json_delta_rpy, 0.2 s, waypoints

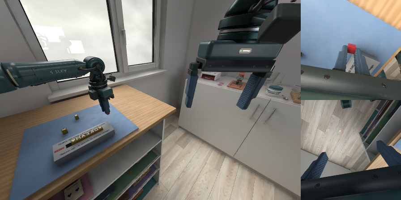R 327 -132 243, 0 0 -100, 0 100 0, 110. L 512 244 82, 2 1 -100, -52 -86 -2, 17. Base. Camera 120 5 357, 88 5 -48, 6 -100 0

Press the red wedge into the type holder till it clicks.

{"right": {"position": {"x": -0.3, "y": 0.2, "z": 0.1}}, "left": {"position": {"x": -47.3, "y": 20.5, "z": 5.4}, "rotation": {"roll": 2.0, "pitch": -1.3, "yaw": -3.4}, "grip": 0.08}, "base": {"forward": -0.1, "left": 0.0, "turn_left": 0.0}}
